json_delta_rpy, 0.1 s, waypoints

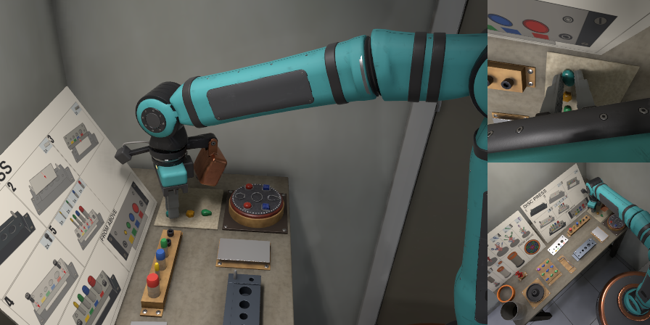R 700 0 22, 0 0 -100, 62 -78 0, 18. Camera 331 665 619, 26 -80 -54, -94 -33 3

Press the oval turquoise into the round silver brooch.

{"arm": {"position": {"x": -9.5, "y": -3.3, "z": 20.0}, "grip": 0.00}}
